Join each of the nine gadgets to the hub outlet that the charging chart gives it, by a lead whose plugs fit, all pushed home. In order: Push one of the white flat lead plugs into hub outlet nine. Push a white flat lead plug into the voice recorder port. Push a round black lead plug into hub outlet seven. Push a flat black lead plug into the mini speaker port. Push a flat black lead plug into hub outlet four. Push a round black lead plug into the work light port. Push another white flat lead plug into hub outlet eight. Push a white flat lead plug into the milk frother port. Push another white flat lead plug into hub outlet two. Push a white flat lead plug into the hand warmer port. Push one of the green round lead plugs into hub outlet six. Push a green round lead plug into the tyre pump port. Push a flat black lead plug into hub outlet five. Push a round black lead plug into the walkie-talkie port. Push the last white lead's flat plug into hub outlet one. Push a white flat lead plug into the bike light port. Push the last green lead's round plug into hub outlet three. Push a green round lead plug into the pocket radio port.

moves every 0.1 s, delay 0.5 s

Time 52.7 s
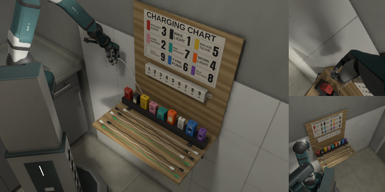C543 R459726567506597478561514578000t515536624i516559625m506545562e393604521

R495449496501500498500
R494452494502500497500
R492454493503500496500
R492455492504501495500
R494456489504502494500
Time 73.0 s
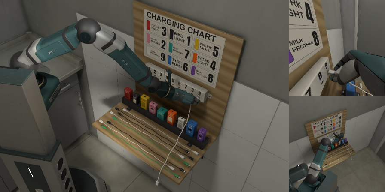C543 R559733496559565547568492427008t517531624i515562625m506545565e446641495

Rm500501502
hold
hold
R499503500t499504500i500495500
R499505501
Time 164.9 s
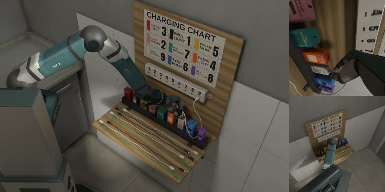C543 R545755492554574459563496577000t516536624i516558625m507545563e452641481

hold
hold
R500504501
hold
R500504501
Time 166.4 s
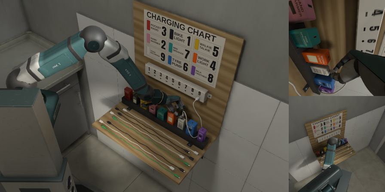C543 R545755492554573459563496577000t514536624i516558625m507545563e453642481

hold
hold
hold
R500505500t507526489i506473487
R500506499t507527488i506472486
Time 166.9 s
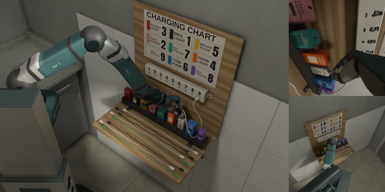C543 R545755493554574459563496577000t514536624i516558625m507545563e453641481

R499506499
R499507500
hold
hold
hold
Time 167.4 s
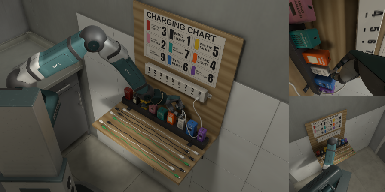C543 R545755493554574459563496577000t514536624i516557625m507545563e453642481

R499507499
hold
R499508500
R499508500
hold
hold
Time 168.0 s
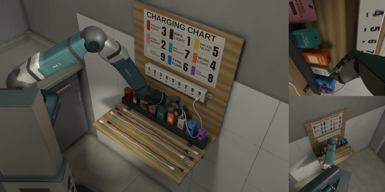C543 R545756493554574459563496577000t514537623i516558625m507545563e453642481

hold
hold
hold
hold
hold
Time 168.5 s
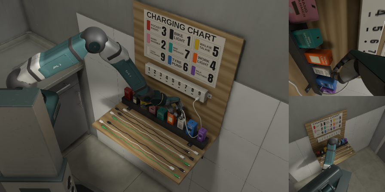C543 R545757493554574459563496577000t516537624i516557625m507545563e453643481

hold
R501504499t505530486i507470484
R501505499t505533483i507467481
R501506499
Ri508466480
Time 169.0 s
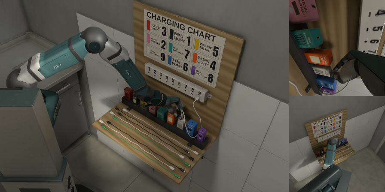C543 R545757493554574459563497577000t517538623i516556625m507545563e453643481

Rt506534482
R500506500
hold
hold
hold
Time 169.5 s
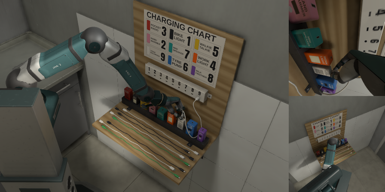C543 R545757492554574459563496577000t516537624i516557625m507545563e454643481

R500505500t505528487i506471485
R500503500t505524490i505476489
R500502500t504520492i504479491
R499501500t503518493i503481492
Rt503516494i503483493
Rt502515495i503484494
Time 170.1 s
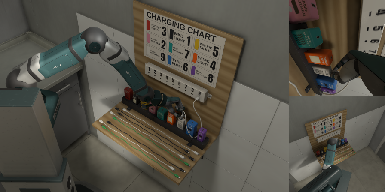C543 R545757492554574459563496577000t516537624i516557625m507545563e454643481

Rt502514495i503485494
Rt502513496
Rt502511497i502488496
Rt501508498i501491497
Rt501506498i501494498
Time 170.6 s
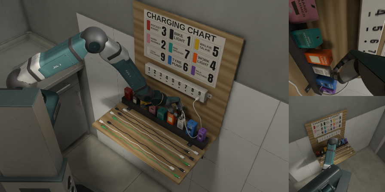C543 R545757492554574459563497577000t517536624i516557625m507545563e453643481

Rt500505499i500495499m500500501
Rt500504499i500496499m500500502
Rt500503499m500499504
R500501500t500502499i501497499m500499504
R500499500m500500504
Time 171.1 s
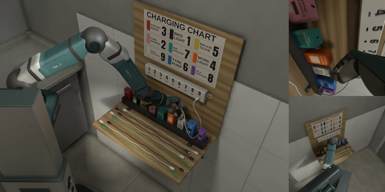C543 R545757493554574459563497577001t517535624i516557625m507545563e453643481

R500497500m499500503
R500496500t500502500m499500503
R500495500
R500495500i500498500m500500502
R500495500
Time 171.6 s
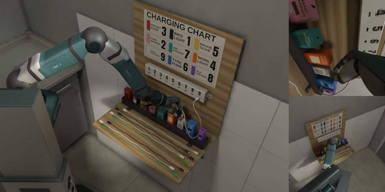C543 R545757493554574459563497577002t516534624i516558626m507544566e453643481

Ri500498499
Rm500500501
Rt499502499
hold
hold
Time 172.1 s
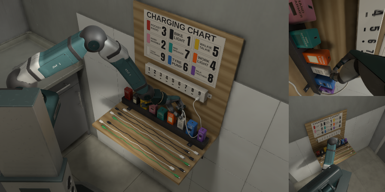C543 R545755493554574459563497577003t516534625i516558626m506544570e453641481

hold
hold
R500501500
R500502500
R500503500
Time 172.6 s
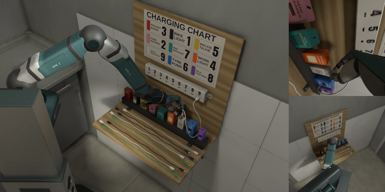C543 R545754493554574459563497577003t516534624i516558625m506544572e452641481

R499504500
R499504500
R500504500
R500503500
R500502500
R500502500
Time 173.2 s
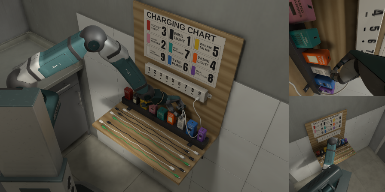C543 R545755493554574459563497577003t516533624i516558625m506544572e453641481

hold
hold
hold
hold
hold
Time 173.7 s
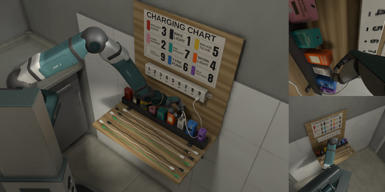C543 R545757492554574459563497577003t515534624i516558625m506544572e453643481

Rt501501500i500499500
Rt500501500i500499500
Rt500498500i500502500
Rt500497500i500503500
Rt500497500
Rt500499500i499503500
Rm500500501
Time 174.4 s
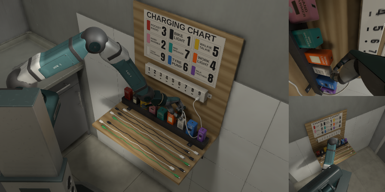C543 R545757492554574459563497577003t515534624i516559626m506544572e453643481

Rm500500502
hold
hold
R500497500t500499500m500500501
R500494500
R500491500
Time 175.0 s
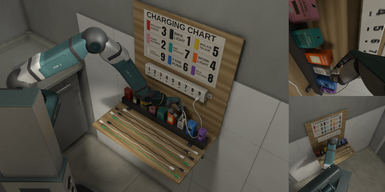C543 R545758492554574459563497577007t515531624i515562625m506544573e453643481

R499490500
R499490500
R500490500
R500492500
hold
hold
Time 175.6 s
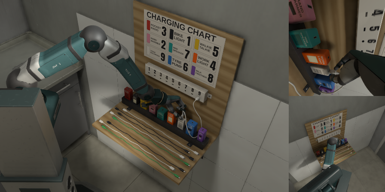C543 R545755493554574459563497577009t515530624i515563626m506544574e453641481

hold
hold
hold
R500500499t500505500i500495500
hold
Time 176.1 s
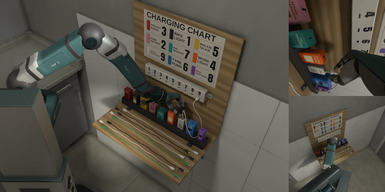C543 R545751493554574459563497577009t515530624i515563626m506544574e451638481

Rt500505500i501494500
Rt500505500
Rt501508498i502491497m500500499
Rt500502500i500499500m500499500
R499501500m500499500
R499502500t500501500i500498500
R500502500t501507498i501492498m500500498
R500502500t501508497i501491497m500500497
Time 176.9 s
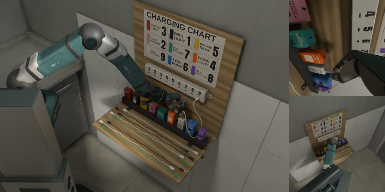C543 R545751492554574459563497577000t515537624i516556626m506544574e451638481

Rt501505499i501495499m500500497
Rt500503499i500497499m500500497
Rm500500497
Rt500503499m500501498
Rt501504499i501496499m500501500
R500503500t501509497i502491497
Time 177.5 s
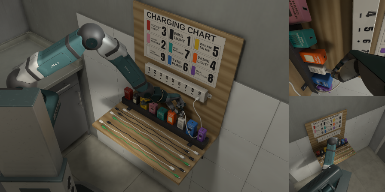C543 R545752492554574459563497577000t515539624i516554625m506543572e451639481

R499504501t502515495i503485494m500500498
R499505501t502517494i503483493m500500497
R498506500t501517494
R498507500m500500497
Rm500500497
hold
Rm500501498
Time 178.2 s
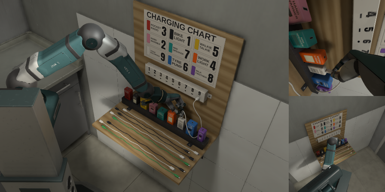C543 R545752493554574459563496577000t516539624i517553625m506544568e451639481

hold
hold
hold
hold
hold
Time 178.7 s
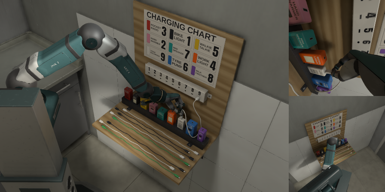C543 R545752493555573460563496577000t517542624i520551625m506544564e451639481

hold
R500508499
R501509498
R500510498
R499510499
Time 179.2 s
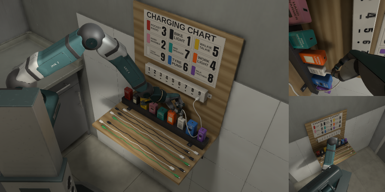C543 R545752493555573460563496577000t517542624i520551625m506545563e451639481

hold
hold
hold
R499508499
R500509499
